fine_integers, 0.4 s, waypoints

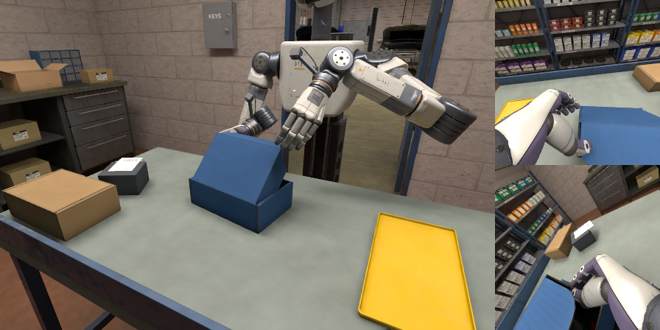R 535 -120 130, 90 29 -31, 23 -95 -21, 1, tips 15 38 124, 21 52 125, 4 55 125, -12 51 121, -27 50 109. L 553 112 229, 11 -50 -86, -95 -31 5, 66, tips 15 -6 125, 21 -87 125, 4 -87 125, -13 -87 121, -28 -90 109. Base. Camera 1185 427 450, -76 -52 -40, -56 83 -1
53517,-12044,13029,-23182,-995,-16157,79,1481,3761,12450,2084,5204,12458,363,5477,12538,-1234,5140,12118,-2725,5047,10935,55313,11207,22858,22225,-15902,5611,6558,1498,-636,12454,2081,-8706,12535,417,-8684,12547,-1251,-8708,12144,-2778,-8951,10888,0,0,0

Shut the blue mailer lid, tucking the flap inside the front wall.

53571,-12016,12963,-23157,-1003,-16113,0,1694,4820,12098,2040,4727,12271,452,4860,12292,-1232,5209,12109,-2732,5080,10934,55038,5774,22114,21730,-19076,2563,6602,1477,-561,12420,2121,-8725,12473,422,-8738,12544,-1266,-8663,12199,-2775,-8948,10889,0,10,0
